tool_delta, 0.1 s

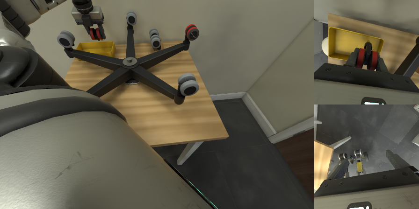R 432 140 -29, 0 100 0, 73 0 -68, 110. L -295 292 629, -2 98 20, 100 0 9, 45. Base. Head 43 54. Camera 389, 0 81 58, 100 0 0

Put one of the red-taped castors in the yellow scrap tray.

R500500500 L496499522500500500490 E499500
